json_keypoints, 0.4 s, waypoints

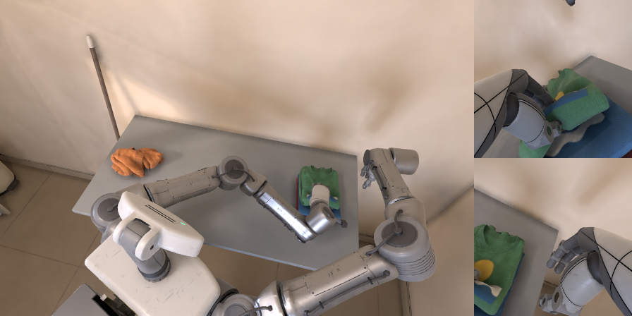R 764 -328 202, -19 6 -98, 95 24 -17, 43, tips 14 21 134, 25 80 135, 7 80 135, -11 80 132. L 680 -212 63, 34 14 -93, -86 -36 -37, 6, tips 18 -45 131, 24 -66 134, 7 -67 134, -11 -67 132. Base. Camera -16 -277 1104, 51 35 -79, 58 -82 1
{"right": {"points": [787.4, -334.6, 319.8, 734.2, -335.1, 207.7, 794.1, -319.9, 196.8], "thumb": [13.7, 21.1, 134.2], "index": [25.1, 79.9, 135.4], "middle": [6.6, 80.0, 135.5], "ring": [-11.3, 80.4, 131.6]}, "left": {"points": [639.4, -228.1, 175.0, 668.9, -216.4, 58.5, 691.3, -207.1, 68.0], "thumb": [17.9, -44.5, 130.7], "index": [24.0, -66.2, 134.0], "middle": [6.5, -67.3, 134.0], "ring": [-11.0, -67.3, 131.6]}, "base": [0.0, 0.0, 0.000]}

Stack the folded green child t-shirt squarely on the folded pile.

{"right": {"points": [787.3, -334.7, 319.8, 734.2, -335.2, 207.7, 794.0, -320.0, 196.8], "thumb": [14.0, 20.8, 134.2], "index": [25.1, 79.9, 135.3], "middle": [6.6, 80.0, 135.4], "ring": [-11.2, 79.9, 131.5]}, "left": {"points": [637.8, -229.0, 173.4, 669.8, -216.4, 58.0, 687.0, -209.3, 65.3], "thumb": [19.3, -64.0, 122.1], "index": [23.0, -51.7, 129.6], "middle": [6.5, -60.0, 132.1], "ring": [-11.0, -63.3, 131.7]}, "base": [0.2, -0.1, 0.000]}
